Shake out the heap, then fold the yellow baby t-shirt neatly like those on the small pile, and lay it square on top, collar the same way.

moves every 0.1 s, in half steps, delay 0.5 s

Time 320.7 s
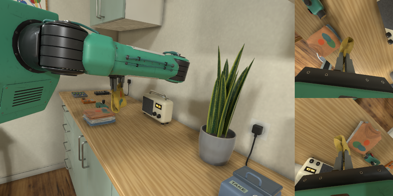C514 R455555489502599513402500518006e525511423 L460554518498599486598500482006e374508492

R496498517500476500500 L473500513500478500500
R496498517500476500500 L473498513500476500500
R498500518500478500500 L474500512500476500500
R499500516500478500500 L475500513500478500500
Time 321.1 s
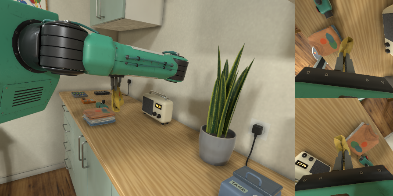C514 R455555493500599513400500501006e524511424 L455554522500599486600500499006e368509494

R498500515500478500500 L476500511500478500500
R498500515500476500500 L475500510500476500500
R498500515500476500500 L476500508500478500500
R499500516500478500500 L476502508500478500500
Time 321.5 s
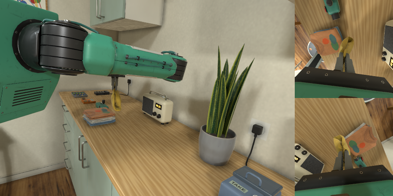C514 R455555496498599513401500484006e523511425 L450554525502599486599500516006e362509497

R499502516501478498500 L477502507500478500500
R499502516501478498500 L477502507500476500500
R499500513500480500500 L478500505500478500500
R500500512500482500500 L482500503500482500500
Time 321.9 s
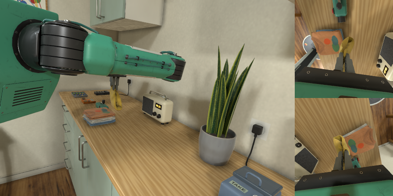C514 R455556500496599513405500468006e522511427 L445555528505599487595500532006e357510499

R499500509500486500500 L486500500500486500500
R500500504500490500500 L491500499502492501500
L496500500502496501500
R498498499 L497498498
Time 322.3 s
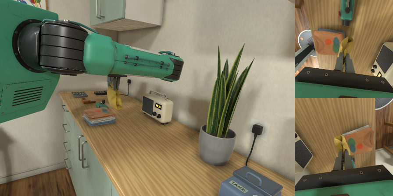C514 R455556504494599512412500453005e520511429 L441555530507599488588500547006e352512500

hold
hold
hold
L498498499
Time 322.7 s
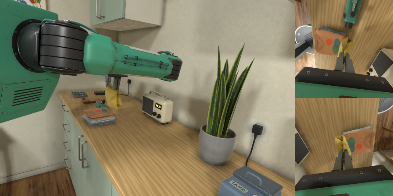C514 R455557507492599511417500444005e519511430 L438556531508599489583500556006e348513501

R498498496
R495498497
hold
hold
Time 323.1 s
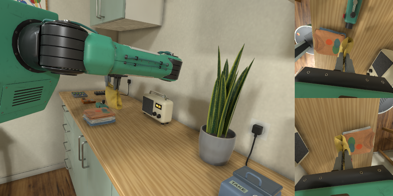C514 R455557507492599511417500444005e519511430 L438556531508599489583500556006e348513501

hold
hold
hold
hold
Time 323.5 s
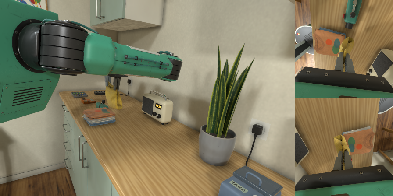C514 R455557507492599511417500444005e519511430 L438556531508599489583500556006e348513501

hold
hold
hold
hold
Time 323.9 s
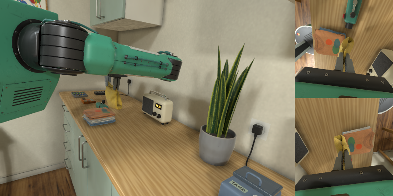C514 R455557507492599511417500444005e519511430 L438556531508599489583500556006e348513501

hold
hold
hold
R496500495 L493500496501498498500
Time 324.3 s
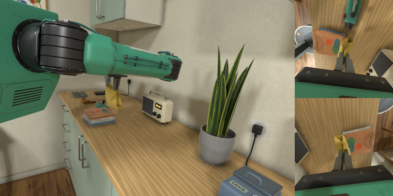C514 R455557507492599511417500444005e519511430 L438556531508599489583500556006e348513501

R491504492501498498500 L488504492
R484510488502498497500 L482510491501500498500e482506503
R480514487505500496500 L479514489502500497500e472508503
R478518486505500496500 L476518485503500495500
R476522482503500495500 L473520483503498492500
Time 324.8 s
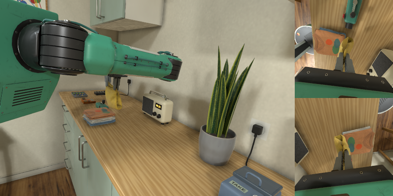C514 R455557507492599511417500444005e519511430 L438556531508599489583500556006e348513501

R476524482505500492500 L474524481505498492500
R476526482506500490500 L476524482505500492500
R476526482506500490500 L476526482505500492500
R476526482506500490500 L475526484506498490500
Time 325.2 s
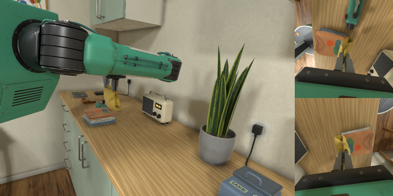C514 R452559505494599513418502444006e519512430 L436558529509599490582498557006e343514501

R476524482506500490500 L475526484506498490500
R477526481506502490500 L476524482506500490500
R476526482505502492500 L476524482506500490500
R477526483506500490500 L476526482506498490500
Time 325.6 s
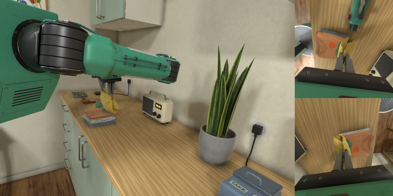C514 R447564502499599517418509444006e518514431 L431563526515599493582491557006e333519502

R477526483506500490500 L476526482506498490500
R479526482506500490500 L477524483508500491500
R479526482506500490500 L479526484508500491500
R479526484508502488500 L479526484506498490500
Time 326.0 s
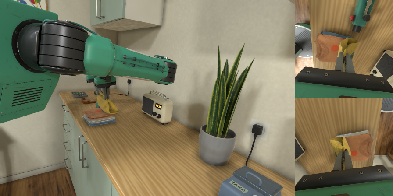C514 R443570498506597521418517445006e515516433 L426569523522597498580483557006e323524501

R481528485508502488500 L479530484506498490500
R481528485508500488500 L481528485508500488500
R483528487506500490500 L483528487506500490500
R487524487506500490500 L484522488506498490500
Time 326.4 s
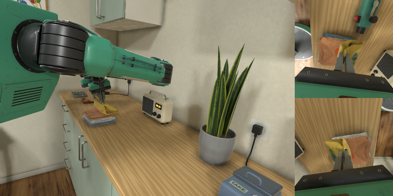C514 R438576495513596526419525446006e512519436 L421575519529596503579474556006e314529498

R492518490504502493500 L490516489505498492500
R494512491503500495500 L493512493503500495500
hold
R499500497 L499500497
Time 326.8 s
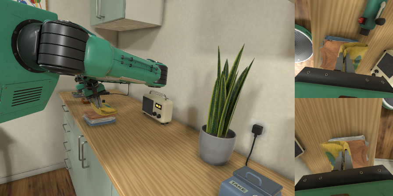C514 R434582492520593531421534449005e507522439 L417581517536593508576466555006e305534495

hold
hold
hold
hold
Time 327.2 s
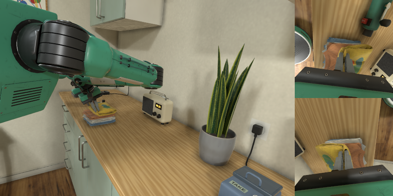C514 R431587491525591534423540450005e504524441 L414585515541590511573459554006e299537493

hold
R504498498
L498498499
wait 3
R498504496501502498500 L499504497503500499500
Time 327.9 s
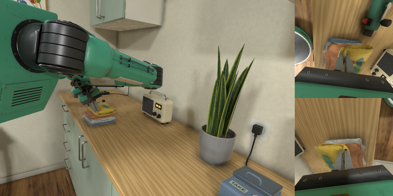C514 R431587491526590534423540450005e504524441 L414586515542590511574459554006e299537492

R496508495502502497500 L498508496
R494510494 L496510495504500498500e494500498
R494510494502502497500 L494510494
R494510494 L495510492502500497500
R494510494502500497500 L497508493
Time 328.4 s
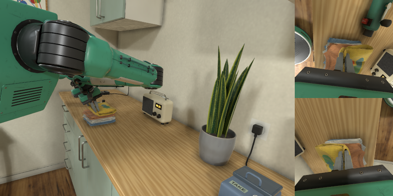C514 R431587491526590534423541450005e504524441 L414586515542590511573459554006e299537492

hold
hold
R502500497
hold
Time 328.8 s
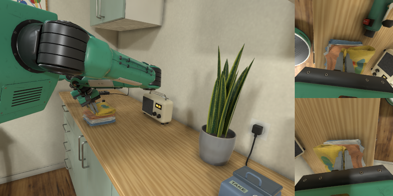C514 R430589490528589535424543452006e502525442 L413588514543589513573457553006e298537492

hold
hold
hold
R501500498502502501520 L501500498502500501520
hold
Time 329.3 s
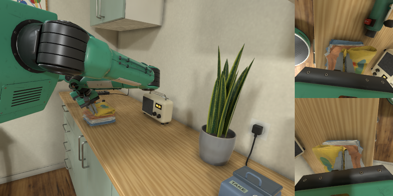C514 R429590489529589536424544452006e501526442 L413589514544589513573456553006e297538491

R501500498500500500500
R501498498
hold
hold
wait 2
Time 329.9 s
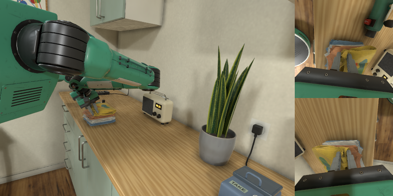C514 R429591489529589536423544453026e501526442 L413590514543589514573456553026e297538491

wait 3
R498496496499500502500 L498494496
R496492495498500503500 L494492494498500503500
R494488491497498505500 L491488492495500504500
R492486490496498507500 L489486491494500506500
R490484489495500508500 L489484491495500508500
R490484489495500508500 L488484492495500508500
R492488490496498507500 L491488492496500507500
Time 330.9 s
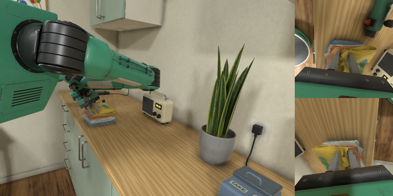C514 R429590489528589536424543452026e501526442 L413589514543589514573456553026e297538491

R495490492 L493490496497500505500
R496494495499500502500 L496494495
hold
hold
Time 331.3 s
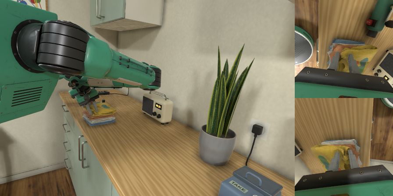C514 R427588488524591533422538450026e502525442 L410587513539591511575462555026e297536492

hold
hold
R499492494498500503508 L498492496498500503508
R495484492496500507500 L496484495496502507500
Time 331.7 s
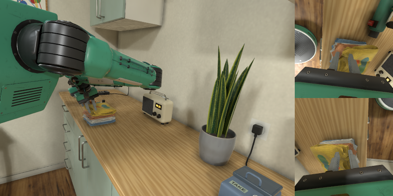C514 R426586487521593531421535449026e503525441 L409585512536593508576466555026e297534493

R494472491492498512500 L493472493494502510500
R493464488489498514526 L490464494491502514526
R496456488489498514500 L490458496490502515500
R499454490489498514500 L493454500490502515500
R504452490489500514500 L498452503492500516500
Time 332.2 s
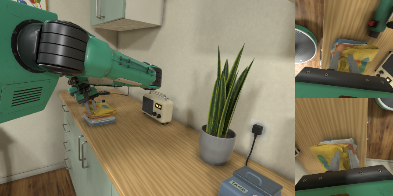C514 R426586487520593530421534449033e503525441 L409585512535593507576467556032e297534493

R508450491490500512500 L500450507492500516500
R514452492490500512500e519490486 L501450510493500515500
R516452494489498510500e519492486 L501452513496500514500
R519452496488500507500e516486489 L506452516497502512500
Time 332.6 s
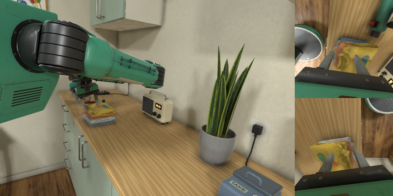C514 R425579485511596524419523446060e506522440 L407578511527596501579477556060e300530495

R521452497488500507500 L509452520497502512500
R523458498491500506500 L509458520500500512500
R525462502493500503500 L509462520501500510500
R521472501496500500500 L508472517501500506500
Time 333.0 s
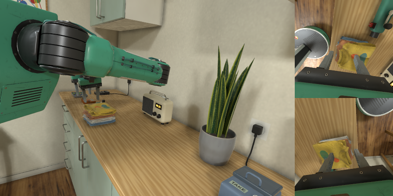C514 R426569484502599516418510444060e510519437 L406568513516599496582489557060e306523499

R514480500496500500500 L507478512501500503500
R507490497 L502488504
hold
hold
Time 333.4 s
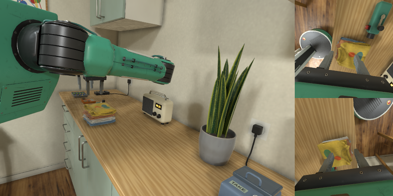C514 R431559483496600508417502444060e514516435 L408559517507600494583498556060e313517501

hold
hold
R502502504502500501495 L506504499500500500495
R504508509503500502500 L512508500498500499500
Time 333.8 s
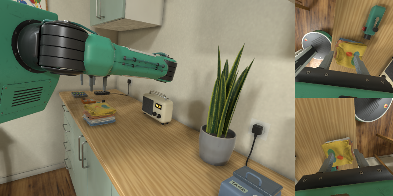C514 R434555484496600505417500444060e515513434 L409554520504600494583500556060e317514502

R506516516505500503500 L520516498497500498500
R508522521505500503500 L525520497495500497500
R510528525507500504500 L528526497495500497500
R511532528507500504500 L530530498494500494500
R511534528507500504500 L530536498494500494500e527518498
R509534527507500504500 L527536498495500497500
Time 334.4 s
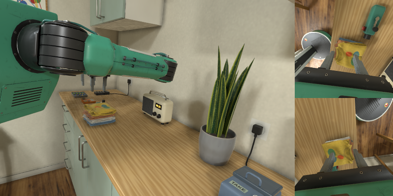C514 R434556485495600506417500444055e516514433 L410555520504600493583500556055e318514502

R508534524508500503500 L527536496497500498500
R508536521506500502500 L525538494497500498500
R506538520505500503500 L523538498498500496500
R506538520 L521538497498500496500
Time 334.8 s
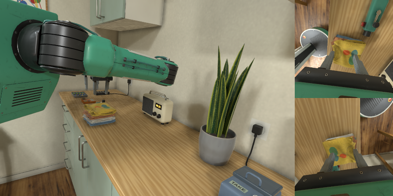C514 R437562491492599510417500444055e516517432 L416561520507599489583500556055e323518502

R505540518503500502500 L518540497
R504540517 L517540496498500499500
R502538511 L514536497
R502532508502500501500 L509532496498500499500
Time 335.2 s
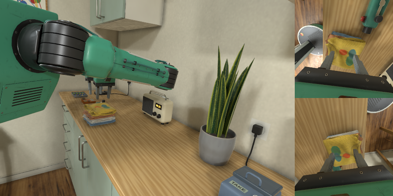C514 R439570496490598515418500443055e517522430 L422569520509599486583501556055e328522501

R500524507 L507524497
R500518504 L505518496
L502508497
hold
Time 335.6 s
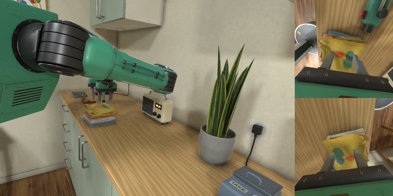C514 R440579500488598517418500443055e516526430 L427578520511598484583500556055e332527500

hold
hold
hold
R498498499
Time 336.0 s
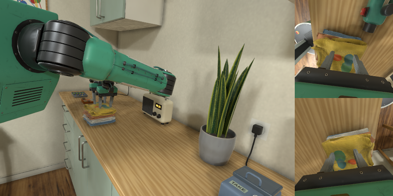C514 R440585502488598517417500443055e515529429 L429584519511598483583500556055e334530499

L497498498
hold
hold
hold
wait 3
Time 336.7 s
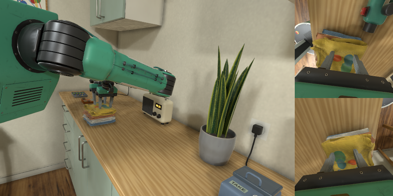C514 R440585502488598517418500443055e515529429 L429584519511598483583500556055e333530499

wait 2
R498500499 L499500497
R498502499 L499502497
R498502499
R498500499 L498500499
R498500499 L499500497
R498502499 L499502497
L499502497
R498500499
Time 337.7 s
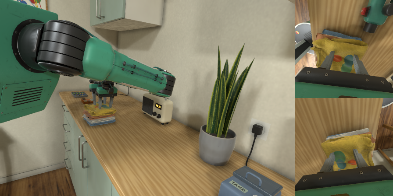C514 R440586503488598517418500443055e515529430 L429585519511598483583500556055e333530499

R498500499 L499500497
R498502499 L499502497
hold
R498500499 L498500499
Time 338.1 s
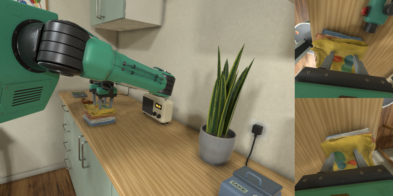C514 R440586503488598517418500443055e515529430 L429585519511598483583500556055e334531499

R498500499 L498500499
R499502497 L499502497
R499502497 L499502497
L499502497
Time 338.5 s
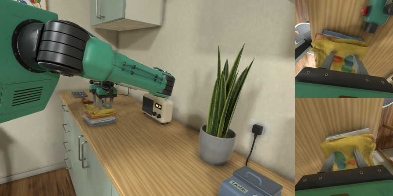C514 R440587503488598517418500443055e514530430 L429586519511598483583500556055e334531499

R498500499
hold
hold
hold
